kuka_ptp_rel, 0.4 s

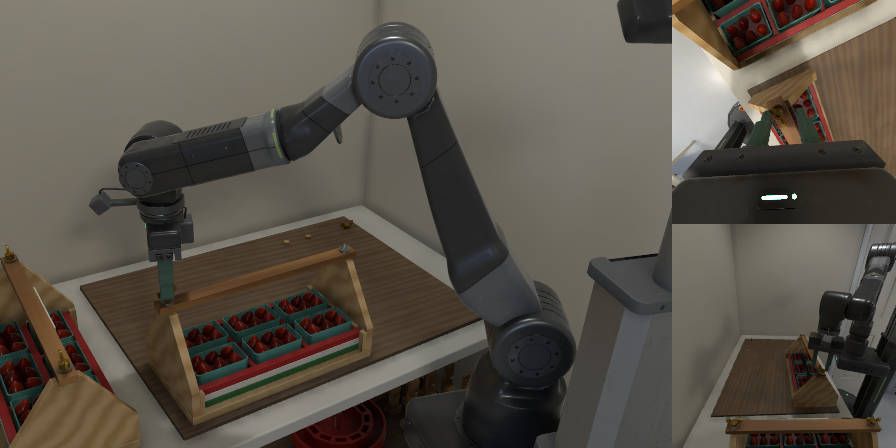R joints -69 38 70 0 72 -19, 324 490 222, 1 0 -100, 100 -4 1, 36. Torso joints 455. Base. Camera -677 552 834, 85 -29 -45, -29 -95 5

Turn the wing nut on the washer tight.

PTP_REL {A1 1.82, A2 2.97, A3 -5.19, A4 0.24, A5 2.27, A6 -17.12}
